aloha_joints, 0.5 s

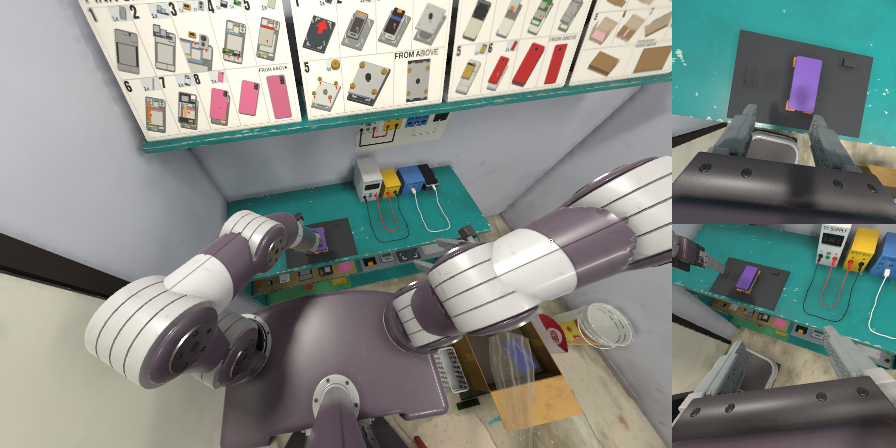R joints 77 2 40 129 63 47 10, 238 -321 326, 58 36 -73, 55 -84 3, 94. L joints -31 3 96 59 96 -15 117, 406 42 158, 42 4 -91, 8 -100 0, 66. Torso joints 875. Base. Camera 8 -11 936, 52 -7 -85, -13 -99 0
[-0.550, 0.049, 1.680, 1.021, 1.681, -0.255, 2.036, 0.70, 1.349, 0.035, 0.698, 2.244, 1.092, 0.815, 0.168, 1.00, 0.875, 0.000, 0.000, 0.000]

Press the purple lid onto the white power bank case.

done
